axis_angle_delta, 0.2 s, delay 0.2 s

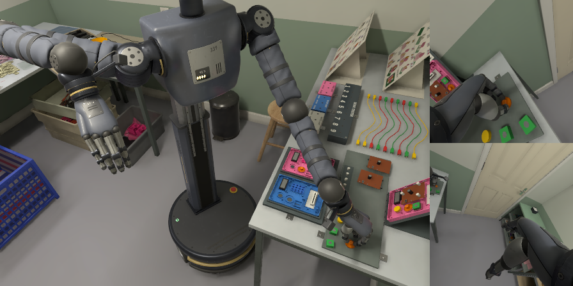R 330 -370 1266, 0 0 -100, 100 0 0, 96, tips 15 -12 123, 21 106 124, 4 106 125, -13 107 122, -28 104 102. L 680 169 826, 0 0 -100, -85 -53 0, 3, tips 15 -33 124, 16 -60 126, 7 -44 75, -10 -40 66, -21 -39 60. Base. Camera 900 -399 1740, -65 33 -68, 51 86 -7

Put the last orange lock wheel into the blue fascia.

right position: 0.0 0.0 0.0
left position: -0.3 0.0 1.7; rotation: -0.31 0.95 -0.03 0.1; gripper: 0.0; thumb: 0.0 -0.1 -0.1; index: 0.0 0.3 -0.2; middle: 0.0 0.0 -0.3; ring: 0.0 0.0 -0.3; little: 0.0 0.0 -0.2
base: 0.0 0.0 0.0
